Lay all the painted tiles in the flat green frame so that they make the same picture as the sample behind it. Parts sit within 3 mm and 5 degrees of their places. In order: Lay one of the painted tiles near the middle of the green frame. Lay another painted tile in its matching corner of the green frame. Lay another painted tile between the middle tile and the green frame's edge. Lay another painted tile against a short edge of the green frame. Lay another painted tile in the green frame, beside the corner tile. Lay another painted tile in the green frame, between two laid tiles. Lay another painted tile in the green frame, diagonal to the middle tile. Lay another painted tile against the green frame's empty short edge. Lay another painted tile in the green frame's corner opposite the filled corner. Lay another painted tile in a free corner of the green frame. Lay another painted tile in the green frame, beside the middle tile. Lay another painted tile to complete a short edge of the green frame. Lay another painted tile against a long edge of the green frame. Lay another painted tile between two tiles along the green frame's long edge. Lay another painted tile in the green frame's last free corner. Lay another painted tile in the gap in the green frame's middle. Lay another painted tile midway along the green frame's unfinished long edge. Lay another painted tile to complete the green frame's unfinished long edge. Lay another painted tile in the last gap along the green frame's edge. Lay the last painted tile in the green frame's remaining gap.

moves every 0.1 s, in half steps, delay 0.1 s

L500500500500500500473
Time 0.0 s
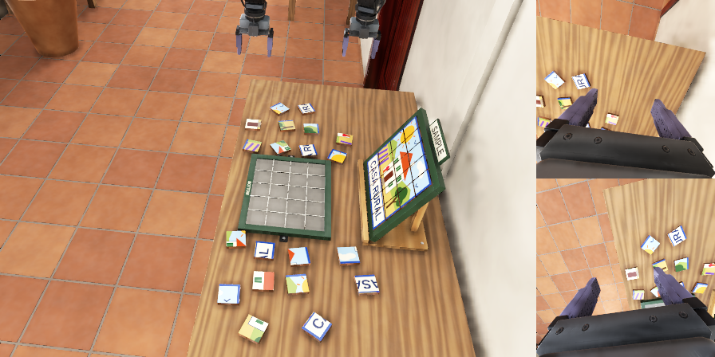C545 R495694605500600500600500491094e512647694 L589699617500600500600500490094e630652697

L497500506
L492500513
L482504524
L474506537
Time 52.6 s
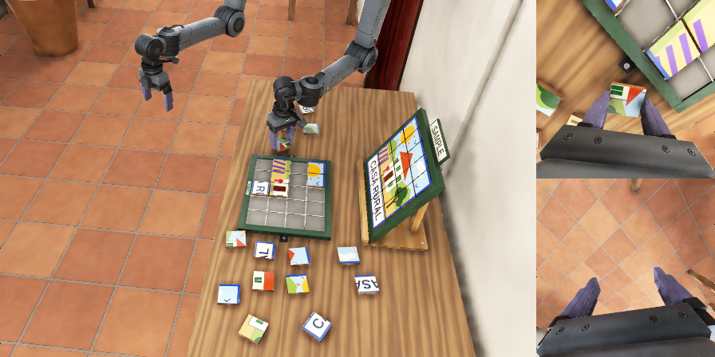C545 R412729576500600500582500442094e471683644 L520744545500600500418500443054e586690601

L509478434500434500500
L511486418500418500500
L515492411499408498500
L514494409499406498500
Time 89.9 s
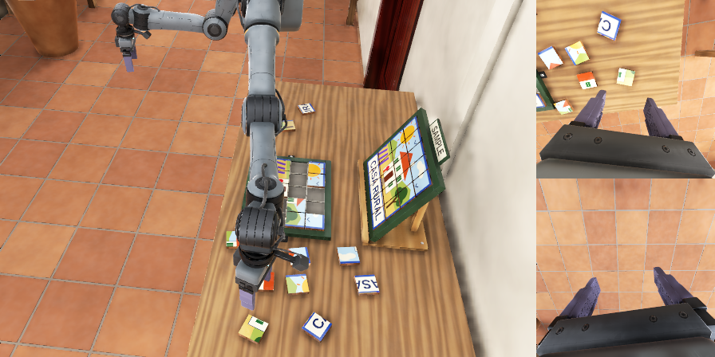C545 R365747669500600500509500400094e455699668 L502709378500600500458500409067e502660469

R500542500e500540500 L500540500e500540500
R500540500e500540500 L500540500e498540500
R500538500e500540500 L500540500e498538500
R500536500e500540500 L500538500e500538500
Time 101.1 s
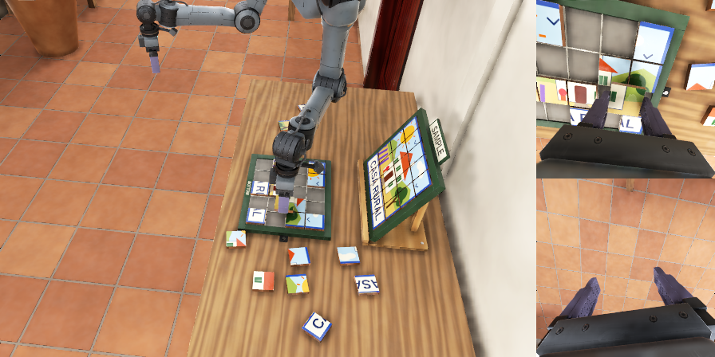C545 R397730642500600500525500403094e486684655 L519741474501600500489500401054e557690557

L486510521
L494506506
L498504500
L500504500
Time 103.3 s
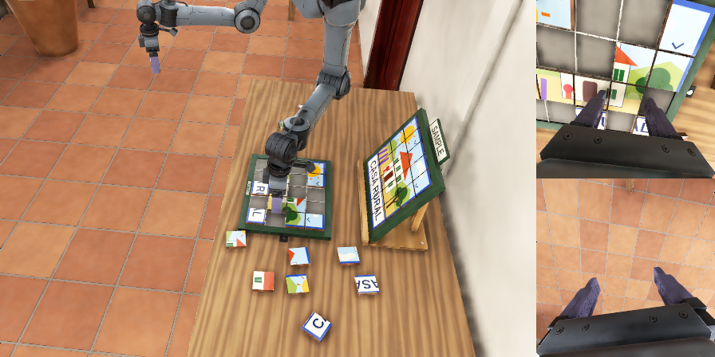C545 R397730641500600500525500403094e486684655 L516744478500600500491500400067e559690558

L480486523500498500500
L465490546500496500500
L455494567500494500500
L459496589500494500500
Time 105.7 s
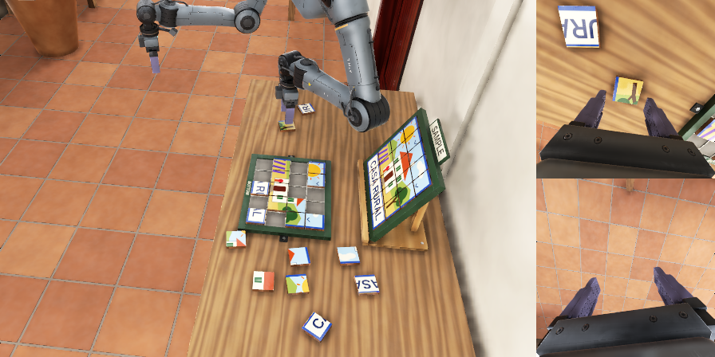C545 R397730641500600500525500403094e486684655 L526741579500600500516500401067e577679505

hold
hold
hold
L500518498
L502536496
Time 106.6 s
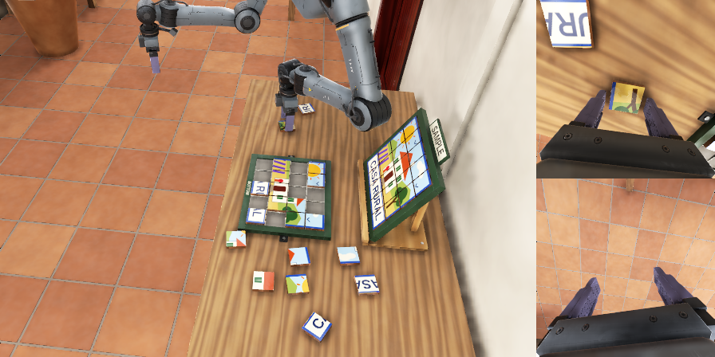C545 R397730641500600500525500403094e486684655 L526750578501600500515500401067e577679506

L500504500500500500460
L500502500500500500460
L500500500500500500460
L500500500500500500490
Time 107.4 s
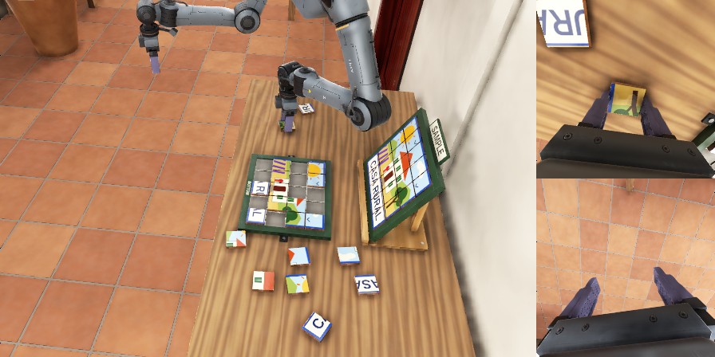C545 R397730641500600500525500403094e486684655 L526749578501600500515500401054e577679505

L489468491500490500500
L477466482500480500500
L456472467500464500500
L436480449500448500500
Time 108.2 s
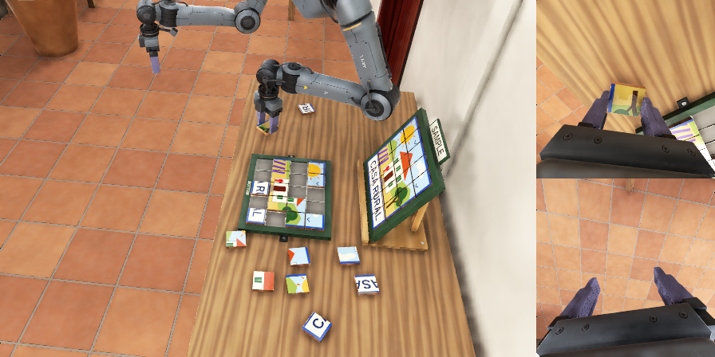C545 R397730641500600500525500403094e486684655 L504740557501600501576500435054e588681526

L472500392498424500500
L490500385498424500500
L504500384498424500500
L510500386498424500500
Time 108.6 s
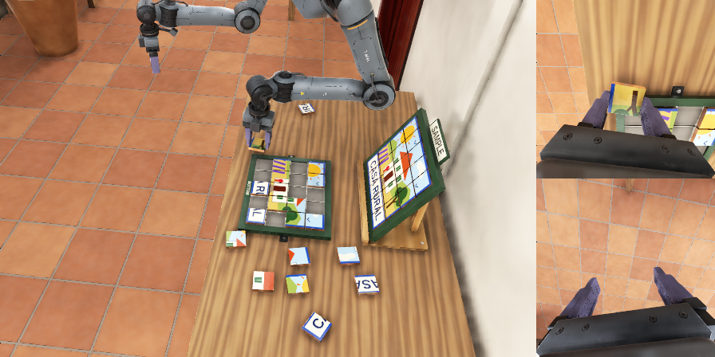C545 R397730641500600500525500403094e486684655 L501740535500600501598500481054e589682537

L510500384496424500500
L509500382496424500500
L509500382498424500500
L508500384498424500500
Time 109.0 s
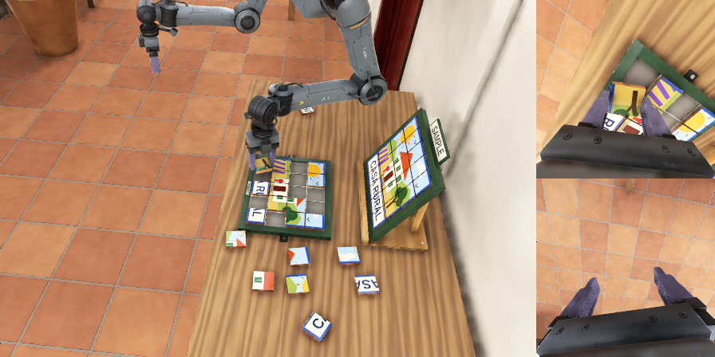C545 R397730641500600500525500403094e486684655 L504740509500600501592500538054e584685546

L514500385498424500500
L524498385498424500500
L530500390500424500500
L530502392500426500500
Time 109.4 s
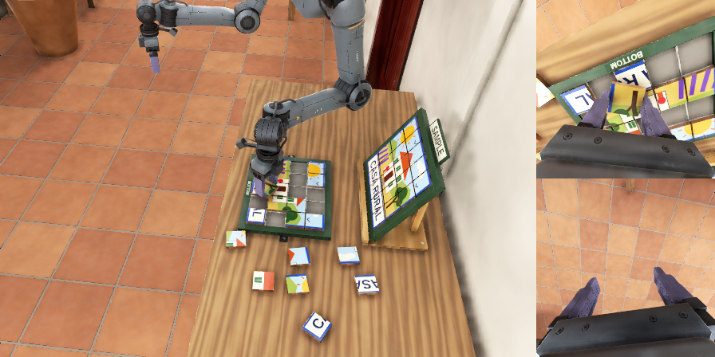C545 R397730641500600500525500403094e486684655 L509741481500600501549499587054e569690542

L525506408498438500500
L522508425498450500500
L513510453498468498500
L506508474498484498500
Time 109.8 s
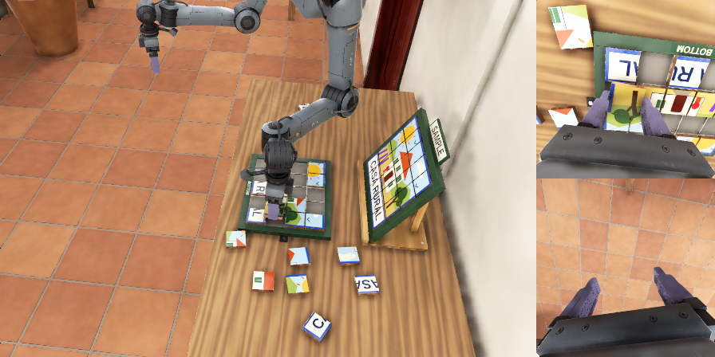C545 R397730641500600500525500403094e486684655 L514742466500600501514500599054e562691536

L503506490500492500500
L500504498
hold
hold
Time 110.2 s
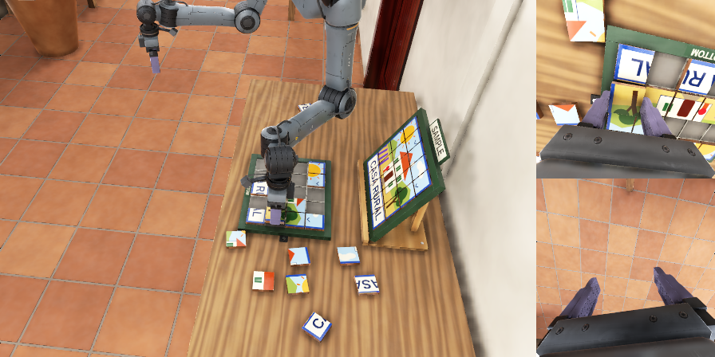C545 R397730641500600500525500403094e486684655 L515743464500600500509500600054e560691534

hold
L502504502
L502510502
L500512502
L500510500
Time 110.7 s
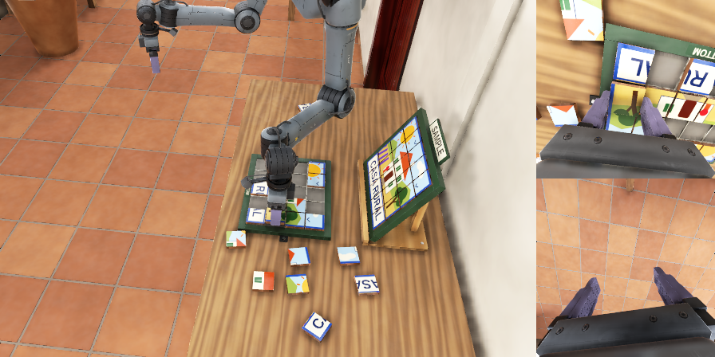C545 R397730642500600500525500403094e486684655 L515745464500600500509500600054e558691536

L500508500
L500506500500502500513
hold
hold
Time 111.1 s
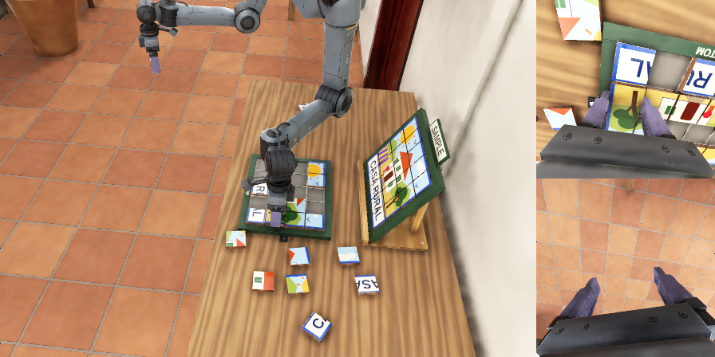C545 R397730641500600500525500403094e486684655 L515747464500600500510500600054e557691536

hold
L500498500
L500486500
L502474498
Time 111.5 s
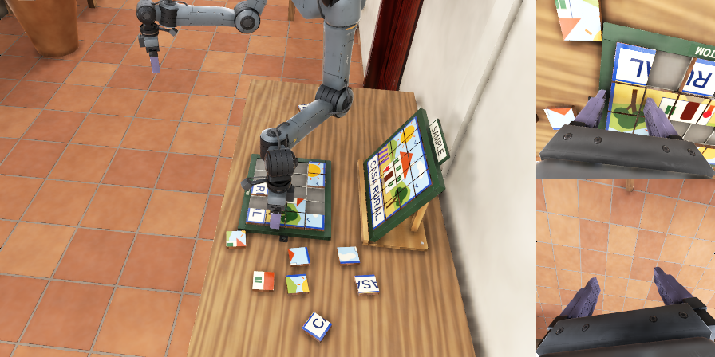C545 R397730642500600500525500403094e486684655 L515745464500600500510500600067e558691536

L511476489500506500500
L524484478500516500500
L545490461500530500500
L564494445500544500500
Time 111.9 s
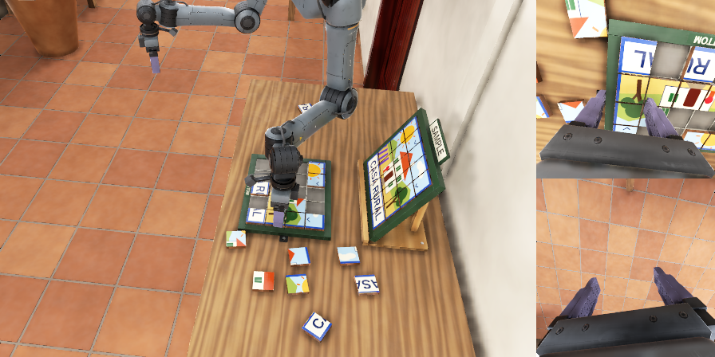C545 R397730642500600500525500403094e486684655 L521741459500600500523500597067e560691534

L577496431500552500500
L586496422500558500500
L590498418500560500500
L590500420498562500500
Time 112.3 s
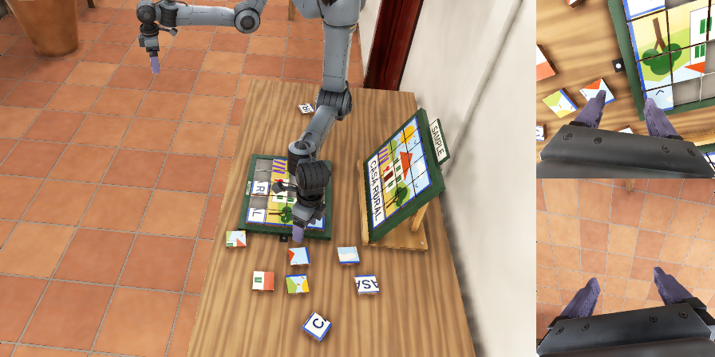C545 R397730641500600500525500403094e486684655 L537740444500600501557500582067e556691530

L590500420498562500500
L592500421498560498500
L590498418498560498500
L588500420498560500500
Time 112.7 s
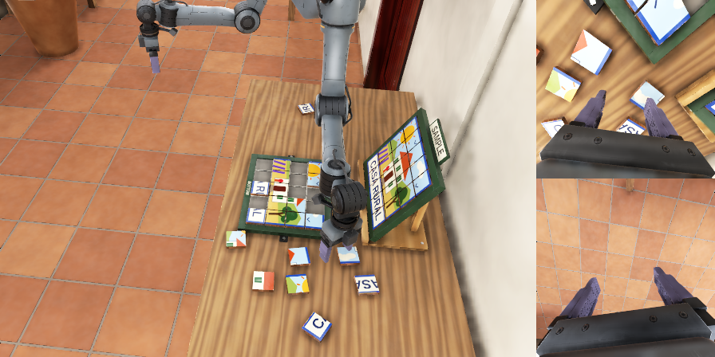C545 R397730641500600500525500403094e486684655 L559741424500600500591500542067e553687514

L575500431500552500500
L560500446500540498500
L539500467498526498500
L521502484498514500500
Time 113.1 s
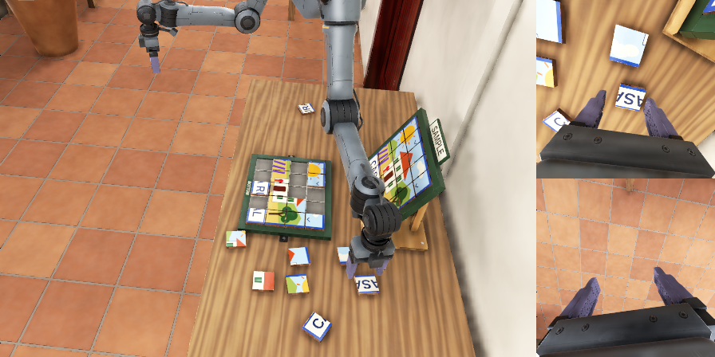C545 R397730641500600500525500403094e486684655 L573741412500600501599500511067e557681501

L509504493
hold
L500500498
hold
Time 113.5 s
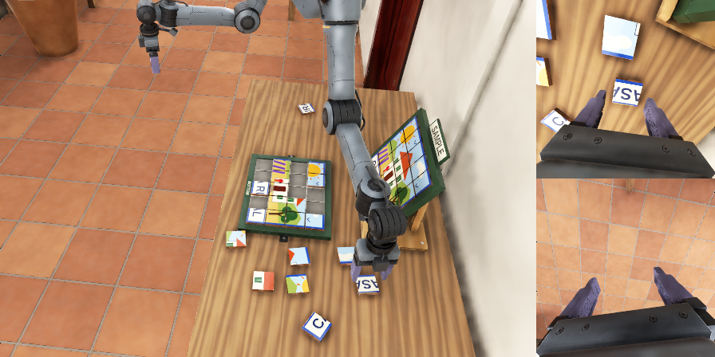C545 R397730641500600500525500403094e486684655 L574741411500600500600500509067e558680500

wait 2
L502518500
L504536498
L504538496
L502530496
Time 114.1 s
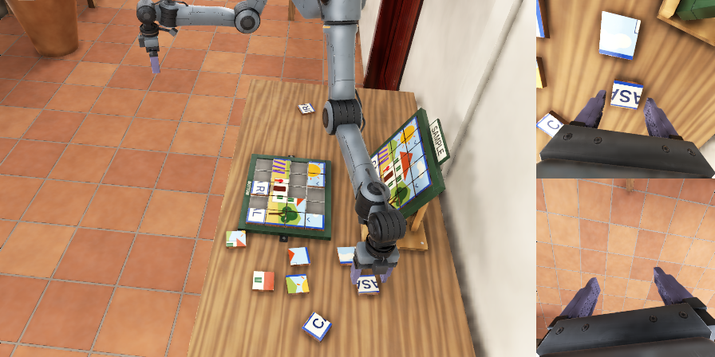C545 R397730641500600500525500403094e486684655 L574746411500600500600500509067e558680499

L500520500
L500512502500500500460
L500506500500500500460
L500502498500500500460
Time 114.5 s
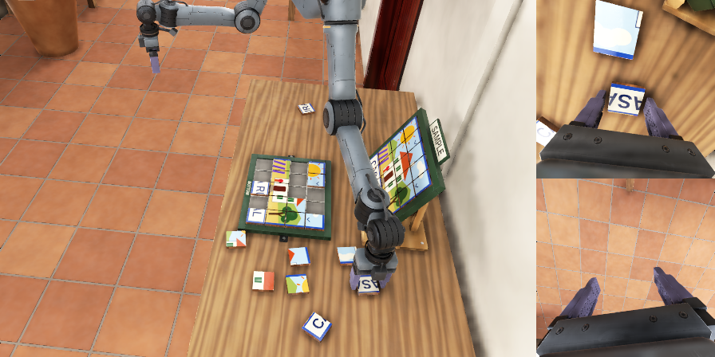C545 R397730642500600500525500403094e486684655 L575751411500600500600500509067e558679498

hold
L500498500500500500460
L500498502500500500490
L500498500500500500490
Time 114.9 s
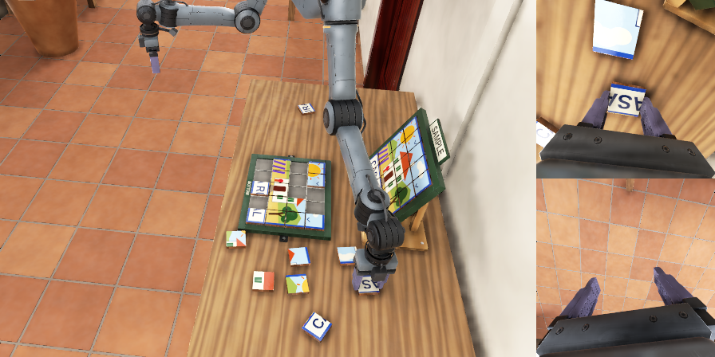C545 R397730641500600500525500403094e486684655 L575751411500600500600500509054e558679498

L500486500500500500490
L498474502
L491468513500496500500
L480466527500488500500
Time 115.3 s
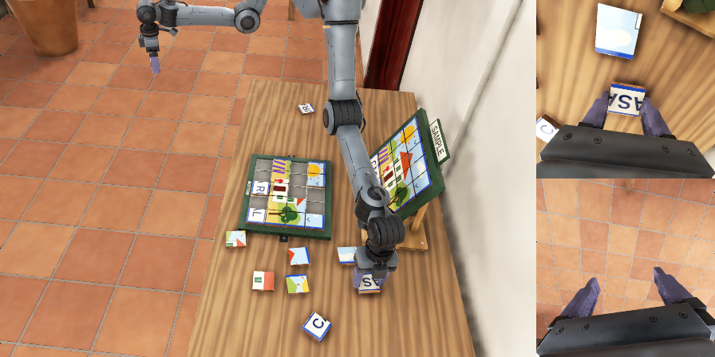C545 R397730641500600500525500403094e486684655 L574748411500600500600500509054e558680499

L464472550500480500500
L449482570500472500500
L435490588502466500500
L427494597502462500500
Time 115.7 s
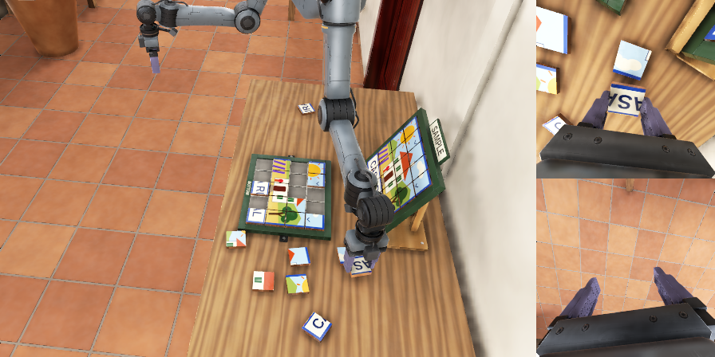C545 R397730641500600500525500403094e486684655 L565741424500600499596500527054e554688516

L423498599502460500500
L421502598502458500500
L419502596500458500500
L417502592500460500500
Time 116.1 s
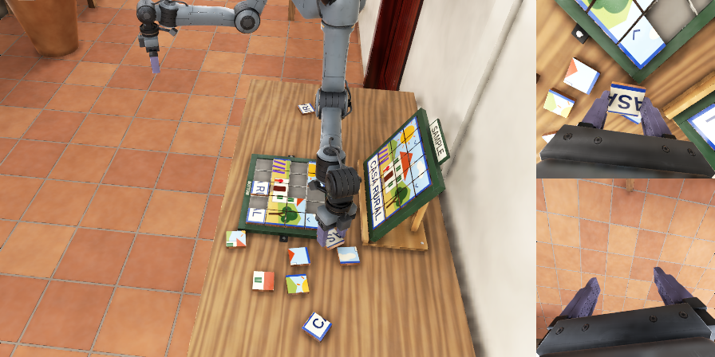C545 R397730642500600500525500403094e486684655 L548740446500600500583500555054e557691537

L415502592502460502500
L413500590502460502500
L409500588502460500500
L409502586500458500500
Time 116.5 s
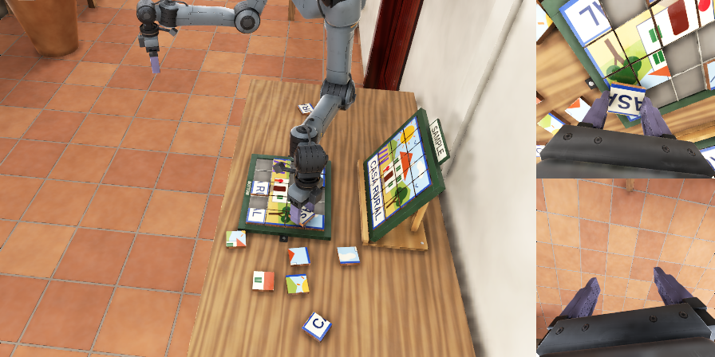C545 R397730641500600500525500403094e486684655 L531740463500600500566500575054e562691546

L411502586500458500500
L415502590502460500500
L430502601502460502500
L450504609500460502500
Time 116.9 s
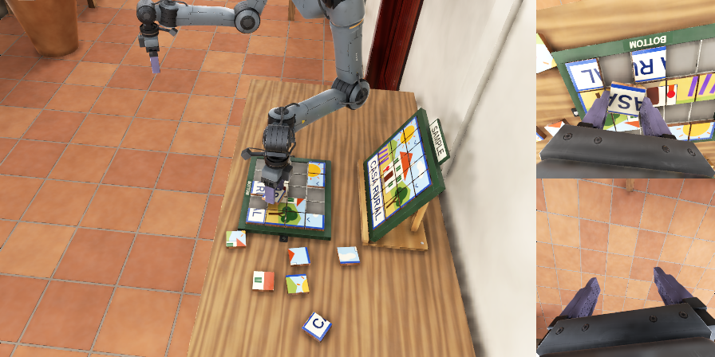C545 R397730641500600500525500403094e486684655 L509740486500600500535500594054e573688544

L475508600500466500500
L492510580502474500500
L498510550502482500500
L500510530500490500500
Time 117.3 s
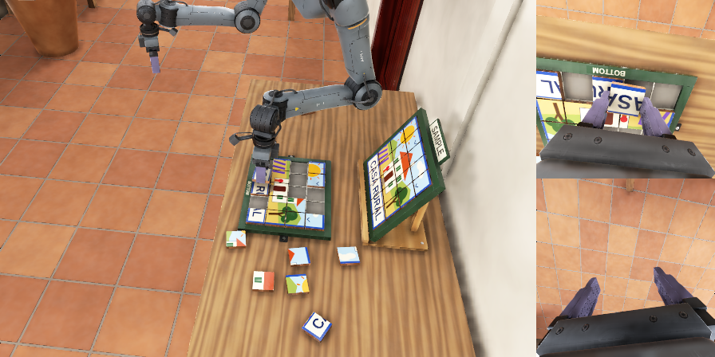C545 R397730641500600500525500403094e486684655 L504742504500600500514500599054e580686543

L501508512
L500504502
hold
hold
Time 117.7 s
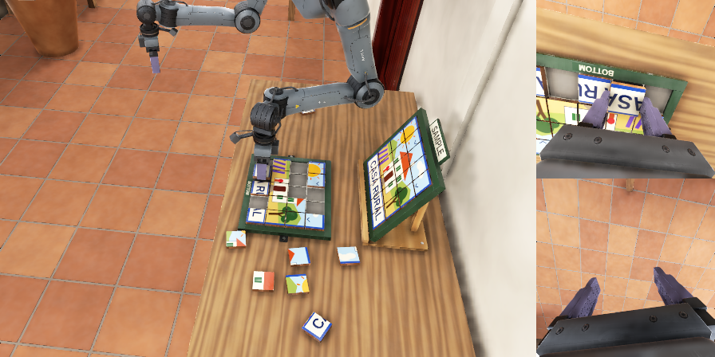C545 R397730641500600500525500403094e486684655 L504743508500600500509500600054e581686544

hold
L502506500
L502512500
L502512500
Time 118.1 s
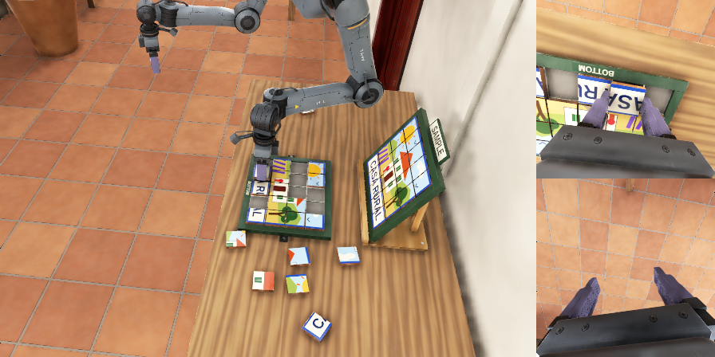C545 R397730641500600500525500403094e486684655 L504744508500600500509500600054e581686544

L500510500
L500506498500498500500
L500504498500498500513
hold
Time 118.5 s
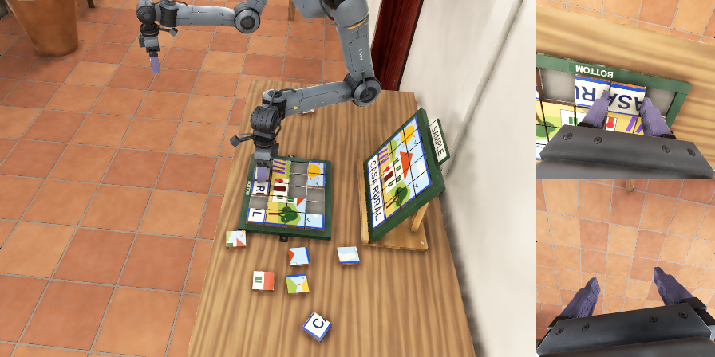C545 R397730641500600500525500403094e486684655 L504746508500600500509500600054e579687547

hold
hold
hold
L500486502
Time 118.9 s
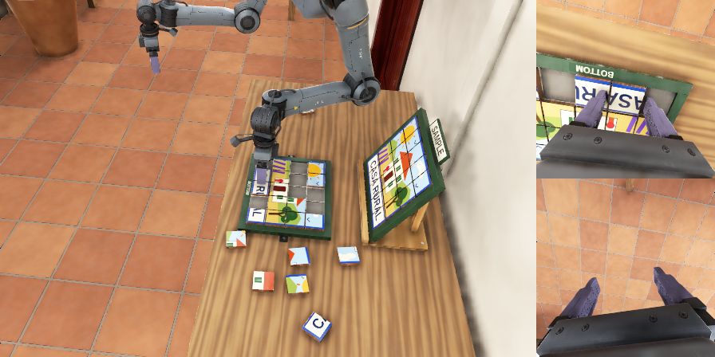C545 R397730641500600500525500403094e486684655 L504746508500600500509500600067e579687547

L500474504500502498500
L499476512500510498500
L496484528500522500500
L492490558502538502500
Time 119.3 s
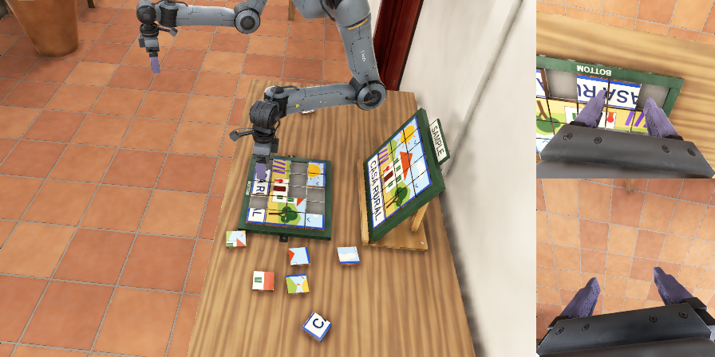C545 R397730641500600500525500403094e486684655 L504742510500600500515500599067e582686541

L488494581502554500500
L485496599500568500500
L482498607500576500500
L486498613500578500500
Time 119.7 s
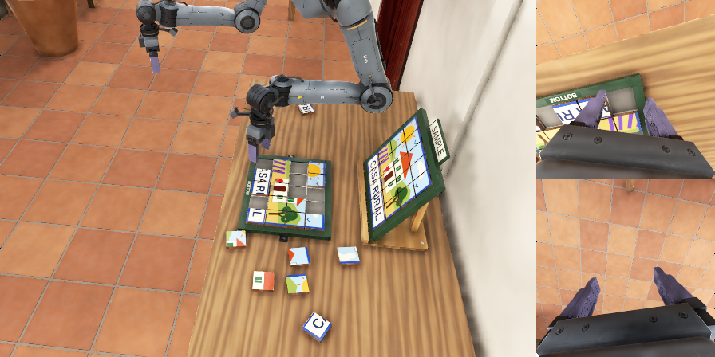C545 R397730641500600500525500403094e486684655 L501741532500600500562500578067e587683531

L493498616502578500500
L510500613502580500500
L528500610502580500500
L544498606502578500500
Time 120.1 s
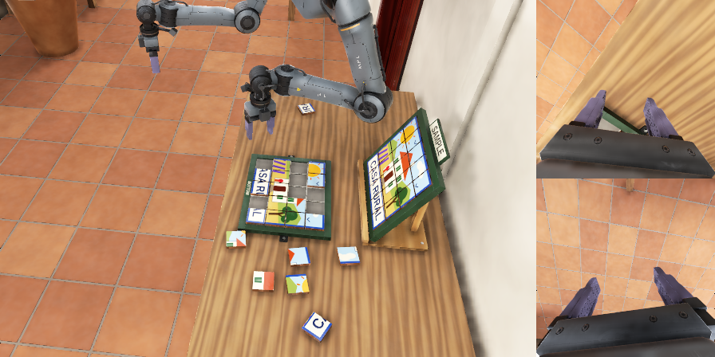C545 R397730642500600500525500403094e486684655 L502741554501600499594500535067e583682521

L555498602502578500500
L563500595502580500500
L572500589504580500500
L580498584502578500500
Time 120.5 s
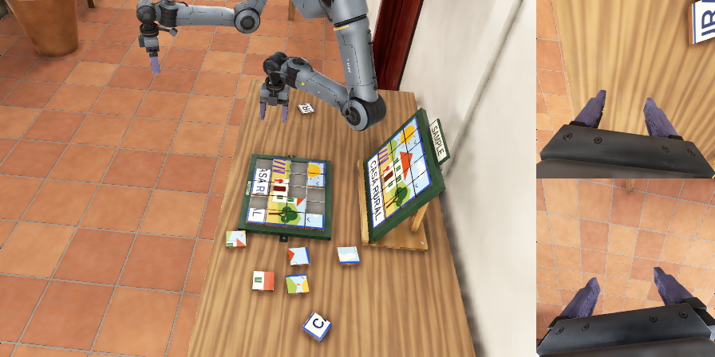C545 R397730641500600500525500403094e486684655 L515741576500600499597500475067e575681509

L584500580502578498500
L582500580502580498500
L580500582502578498500
L565502571500566500500
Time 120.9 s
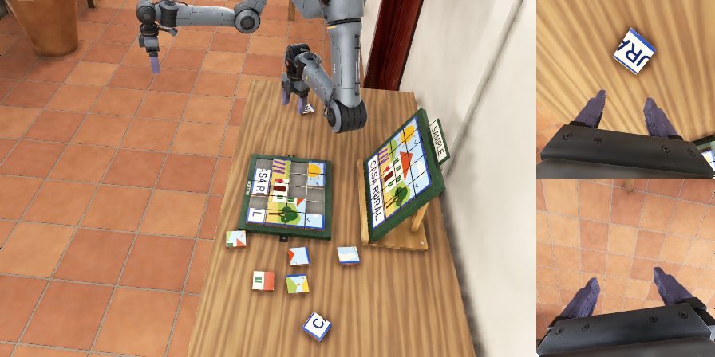C545 R397730641500600500525500403094e486684655 L534741594500600500565500424067e562683507

L550502556500552500500
L531502536500534498500
L516502521502518498500
L507502511
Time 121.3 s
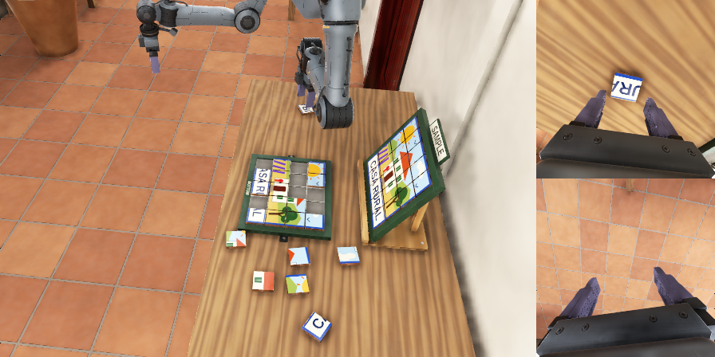C545 R397730642500600500525500403094e486684655 L544741605500600500534500406067e555687515

L502502504500502500500
hold
hold
hold
L502518498
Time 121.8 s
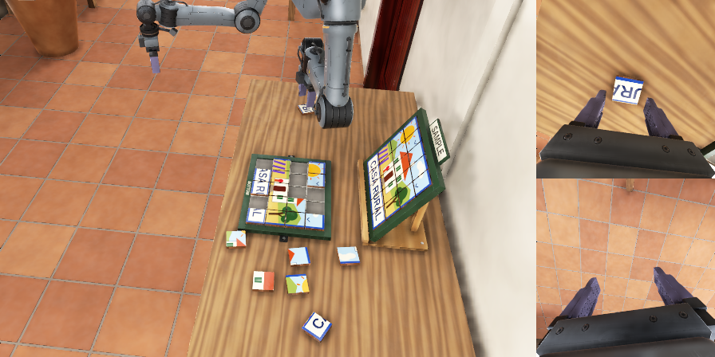C545 R397730641500600500525500403094e486684655 L545741605500600500533500406067e555687515

L504536498500502500500
L502540498
L500532500
L500520500
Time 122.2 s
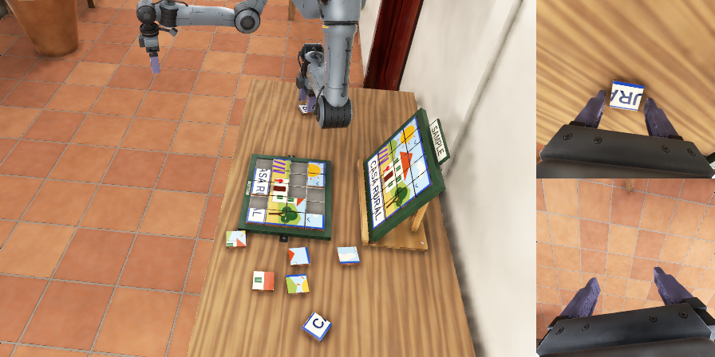C545 R397730641500600500525500403094e486684655 L545748605500600500533500405067e554687515

L500510498500500500460
L500504500500500500460
L500502500500500500460
hold
